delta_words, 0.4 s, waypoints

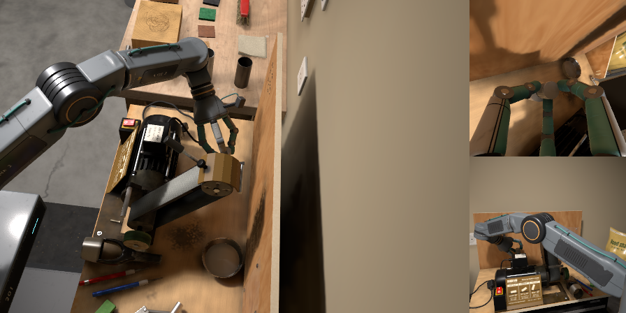R 80 870 585, 39 65 -65, -79 -13 -60, 28, tips 0 -21 146, 22 13 145, -17 10 146. Camera 1015, 10 83 55, 99 -12 0

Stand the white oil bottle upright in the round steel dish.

R up 3 tipaway 0 close 15t500508497i493495497m508494496
